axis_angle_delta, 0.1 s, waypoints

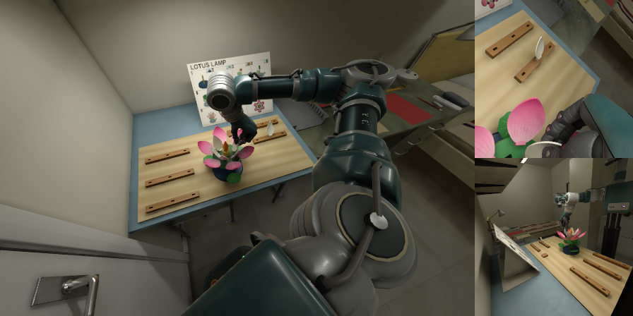R 412 -282 177, 4 26 -96, -24 -93 -26, 0, tips 15 42 124, 24 54 125, 6 53 125, -10 43 56, -22 42 51. Base. Head -37 55. Camera 110 -49 620, 45 -34 -82, -61 -79 0

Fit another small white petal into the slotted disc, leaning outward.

position: 0.0 -0.1 -1.0; thumb: 0.1 1.4 -0.5; index: -0.1 -0.6 -0.2; middle: -0.1 -0.8 -0.4; ring: 0.0 0.0 0.0; little: 0.0 0.0 0.0
base: 0.1 0.0 0.0
head: 0.2 0.0
